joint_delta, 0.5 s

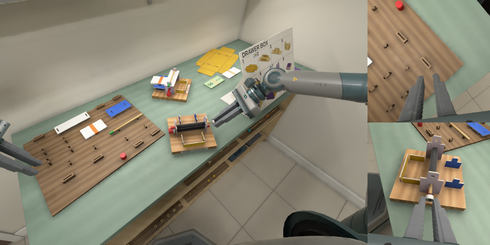R joints 82 69 -100 108 -56 47 113, 533 -260 56, 5 70 -71, 100 -8 0, 14. L joints 98 76 -98 126 -80 80 -45, 445 354 124, -2 -21 -98, -100 8 0, 18. Torso joints 654. Base. Camera 130 -19 576, 63 -16 -76, -24 -97 0

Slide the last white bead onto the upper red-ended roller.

R506487496509482491529494 B500500500
